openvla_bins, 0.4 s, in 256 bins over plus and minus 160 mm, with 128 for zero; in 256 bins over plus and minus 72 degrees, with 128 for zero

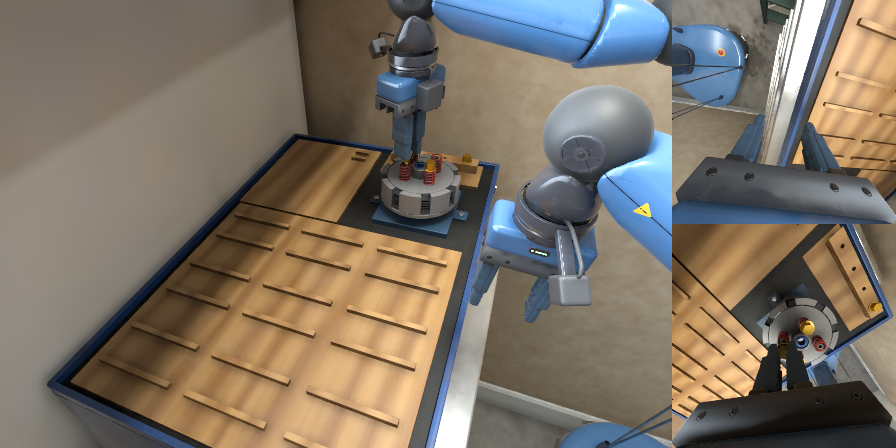R 113 -121 673, 6 77 64, 78 -43 45, 13. L 197 87 496, -5 71 70, -94 -27 21, 52. Base. Camera 476, -6 -77 -64

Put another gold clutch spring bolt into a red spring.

127 131 133 128 128 128 18 128 128 128 128 128 128 140 128 128 128
